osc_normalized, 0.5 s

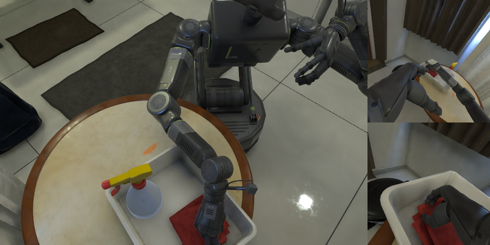R 832 -170 696, 22 19 -96, 89 -43 12, 28, tips 16 26 124, 23 69 126, 6 69 125, -10 40 66, -22 39 59. L 433 62 1019, 2 -85 -53, -100 1 -5, 96, tips 15 12 123, 21 -106 124, 4 -106 125, -13 -107 122, -28 -104 102. Camera 1023 -283 1581, -57 3 -82, 4 100 0

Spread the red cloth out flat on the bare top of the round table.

[0.002, 0.002, 0.069, 0.000, 0.000, 0.000, 0.33, -0.003, -0.018, 0.005, 0.000, 0.000, 0.000, 0.006, 0.000, 0.000, 0.000, 0.000, 0.000, 0.000, 0.000, 0.000, 0.008, 0.000, -0.003, 0.000, 0.000, 0.000, -1.00, 0.000, 0.000, 0.000, 0.000, 0.000, 0.000, 0.000, 0.000, 0.000, 0.000, 0.000, 0.000, 0.000, 0.000, 0.000]
